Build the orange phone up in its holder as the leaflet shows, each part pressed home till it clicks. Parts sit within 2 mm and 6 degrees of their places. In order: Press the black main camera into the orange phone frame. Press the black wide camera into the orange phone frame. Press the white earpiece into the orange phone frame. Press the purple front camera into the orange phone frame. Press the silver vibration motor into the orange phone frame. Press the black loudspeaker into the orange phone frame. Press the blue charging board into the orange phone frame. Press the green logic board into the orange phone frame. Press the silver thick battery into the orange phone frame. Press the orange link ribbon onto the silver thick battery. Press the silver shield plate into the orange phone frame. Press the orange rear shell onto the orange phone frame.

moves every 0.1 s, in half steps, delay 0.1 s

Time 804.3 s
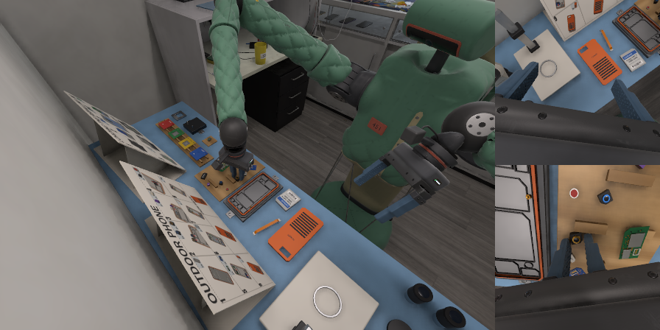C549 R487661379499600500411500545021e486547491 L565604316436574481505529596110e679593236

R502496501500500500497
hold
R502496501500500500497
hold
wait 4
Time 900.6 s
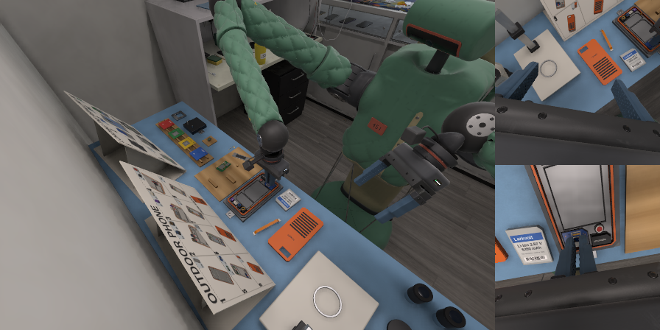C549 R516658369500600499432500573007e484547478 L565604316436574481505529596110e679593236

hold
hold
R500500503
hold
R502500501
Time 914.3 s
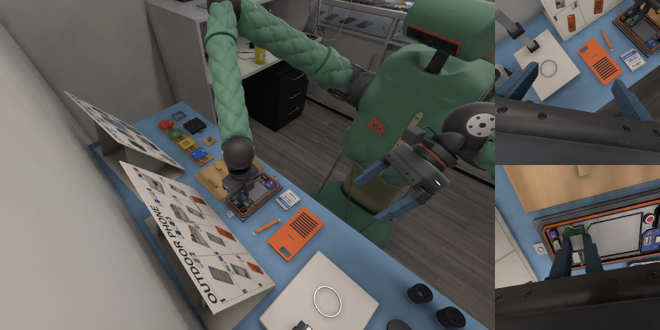C549 R493659354499600500573500568018e483546468 L565604316436574481505529596110e679593236

R502498501
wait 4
R499498502
hold
R500500500
R502500501
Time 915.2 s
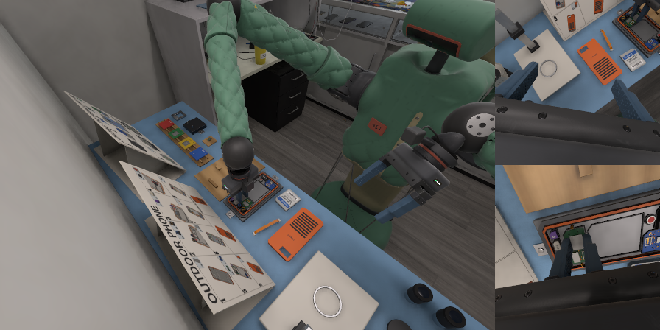C549 R492659354500600500573500568018e483546468 L565604316436574481505529596110e679593236

R502500501
R500500503
R500500503
hold
hold
R502500501500500500504
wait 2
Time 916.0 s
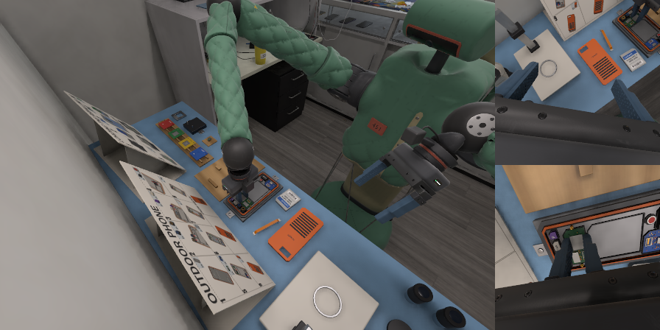C549 R493659354500600500573500568018e483547468 L565604316436574481505529596110e679593236

hold
hold
R500498503
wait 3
R502496501
R500492500
R500490500
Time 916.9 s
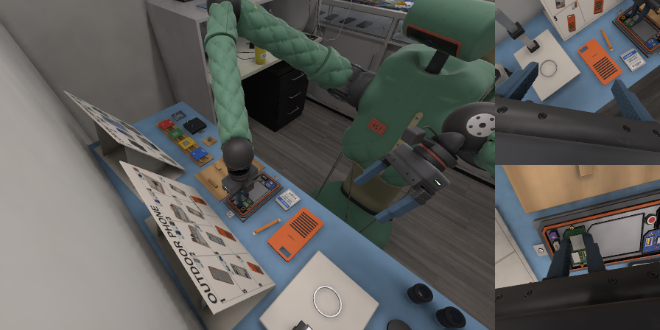C549 R492659354500600500573500568022e483547468 L565604316436574481505529596110e679593236

R502490501
R503492500
R505494497500500500497
R508498494
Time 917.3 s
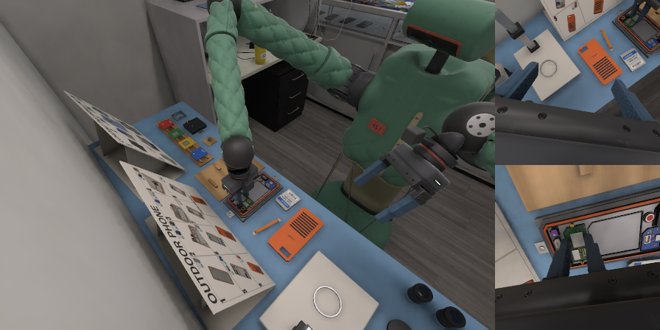C549 R493658353500600500573500568022e484546468 L565604316436574481505529596110e679593236

R509498492500500500497
R505496494
R504496495500498500497
hold
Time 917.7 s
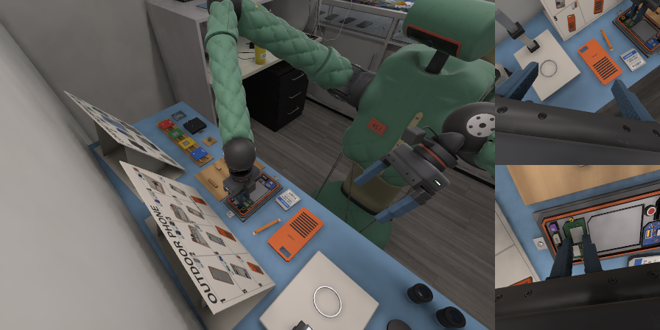C549 R494658352500600500573500568013e484545466 L565604316436574481505529596110e679593236

R502498501500500500497
hold
R500496503500500500497
hold
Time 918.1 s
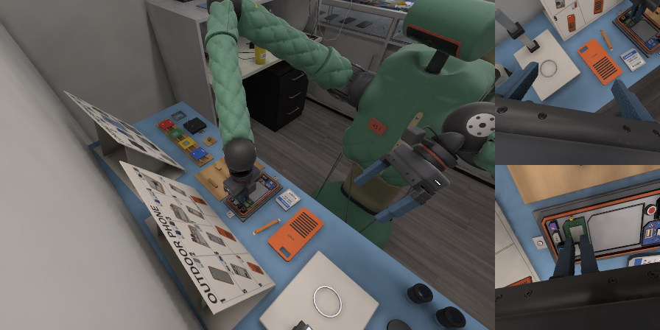C549 R494658351500600501573500568003e484545465 L565604316436574481505529596110e679593236

R502498501500500500497
R502500501
hold
R500500503
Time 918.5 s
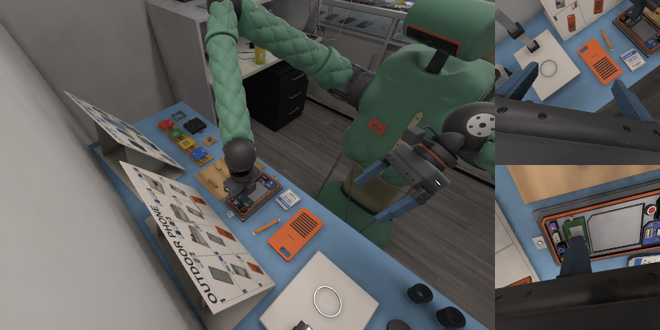C549 R494658351500600501573500568000e484545465 L565604316436574481505529596110e679593236

R502500501
R502500501
hold
R502500501
hold
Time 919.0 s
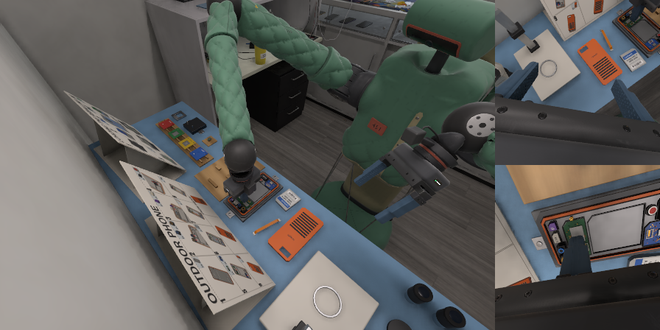C549 R494658351500600501573500568000e484546465 L565604316436574481505529596110e679593236

R502502501
hold
R503502503
hold
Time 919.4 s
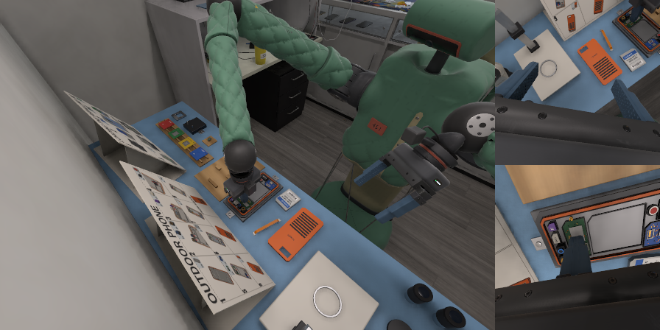C549 R494659351500600501573500568000e484546464 L565604316436574481505529596110e679593236

R503502503
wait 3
R503498503e492514494
R503492503
R503486503
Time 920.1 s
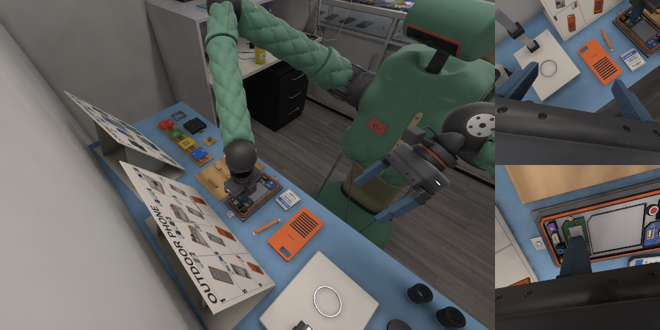C549 R494659351500600501573500568000e484546465 L565604316436574481505529596110e679593236

R506480502500496500500
R510478503500492500514
R516478503500484500506
R523478503500474500507
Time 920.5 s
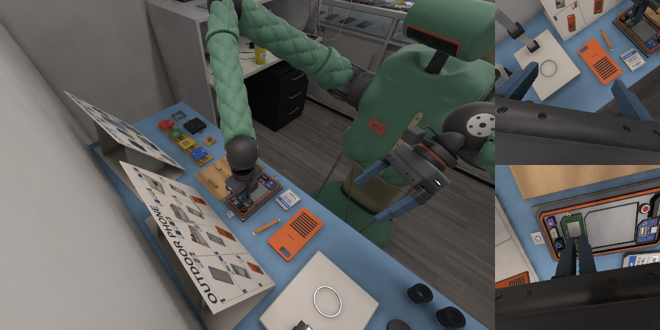C549 R496655351500600501570500571014e484545466 L565604316436574481505529596110e679593236

R530482504500468500500
R536484503500462500522
R537490505500462500500e491514492
R539492503500462500510
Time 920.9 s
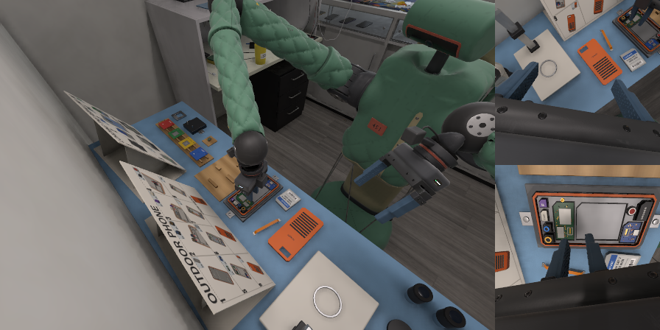C549 R502652352499600501551500586024e485544467 L565604316436574481505529596110e679593236

R540494504498460499500
R542494506498462499511
R542496508500462500500
R541496507500462500510
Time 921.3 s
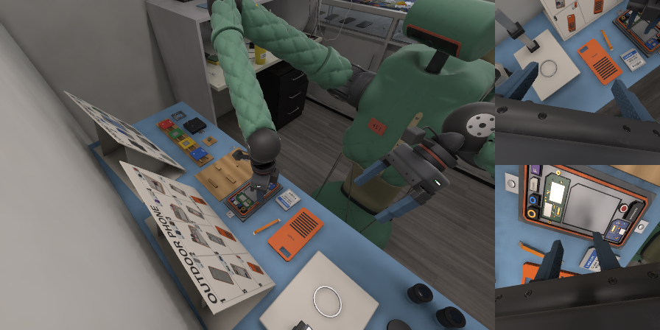C549 R510651353499600500525500597045e484545467 L565604316436574481505529596110e679593236

R542498506500460500500e491514485
R542498503500462500508e490516484
R542502503500462500500
R540504502500462500500
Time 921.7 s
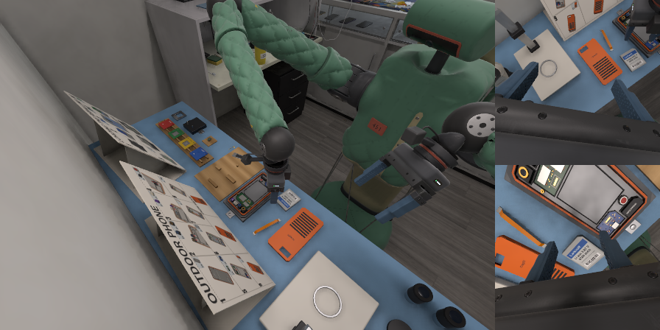C549 R519651354499600500497500600063e483546465 L565604316436574481505529596110e679593236

R540506502500460500500
R538508500500460500500
R533510501500462500500e486522479
R529512503500462497500
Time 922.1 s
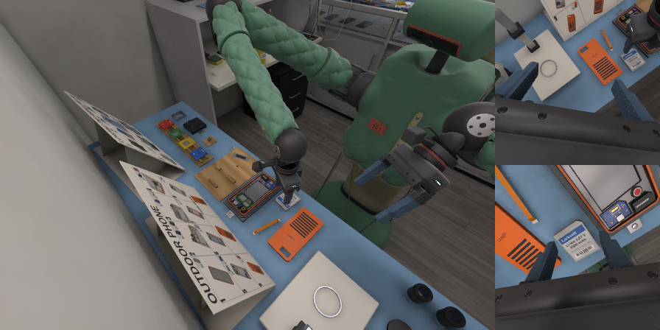C549 R527653354499600500469500595063e483547462 L565604316436574481505529596110e679593236

R522516505500462497500
R515516504500464500500
R509516505500470500500
R505514504500478500500
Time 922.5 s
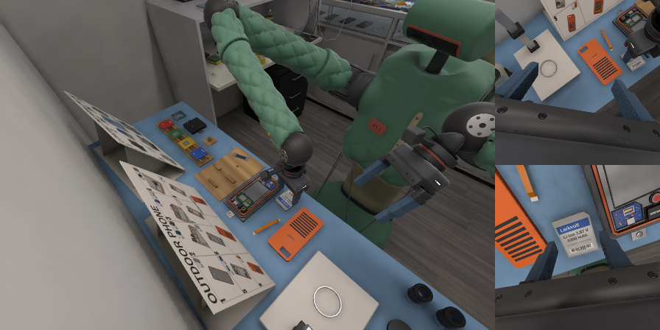C549 R530657355499600500445500584063e481550459 L565604316436574481505529596110e679593236

R502508504500488500500
R502504504
hold
hold
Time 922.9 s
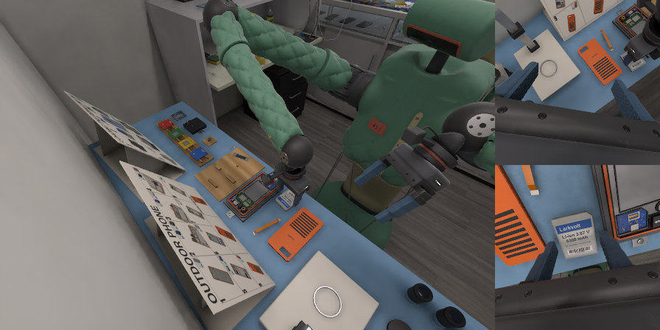C549 R531659355500600500439500579063e480552458 L565604316436574481505529596110e679593236

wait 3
R500498503
hold
hold
R500500503
R500502500500498500500
R502506501
R502506501
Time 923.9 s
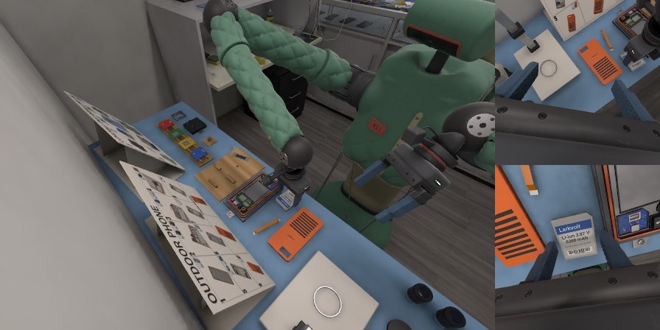C549 R531660355500600500438500579063e480552458 L565604316436574481505529596110e679593236

R502508501497500500500
R502508501e491518492
R502506501
R500504500
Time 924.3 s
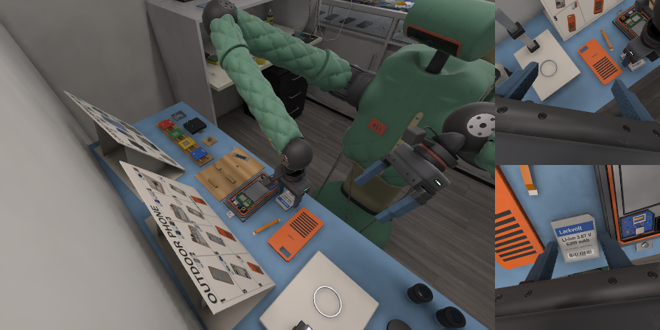C549 R531662355500600499438500579063e480553457 L565604316436574481505529596110e679593236

hold
hold
hold
R500496503500500500497
hold
